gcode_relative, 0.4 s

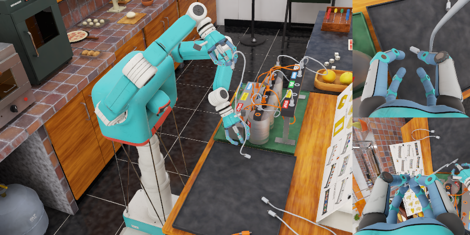R 509 -126 521, 66 -28 -70, -25 80 -55, 4, tips 0 -12 120, 3 0 115, 0 6 116, -16 0 122. L 530 -51 107, 57 -32 -76, 27 -80 53, 36, tips 0 25 123, 25 0 123, 0 -25 123, -25 0 123. Base. Camera 849 -1213 1138, -38 71 -59, 91 40 -11

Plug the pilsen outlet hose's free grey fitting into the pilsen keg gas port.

T1 G91 G1 X0.0 Y0.0 Z0.0 A0.0 B0.0 C0.0 S0.0
T1 M100 (ring) 0.0 0.0 -1.0
T2 G91 G1 X11.4 Y-1.8 Z-7.0 A0.4 B2.3 C-5.6 S36.3
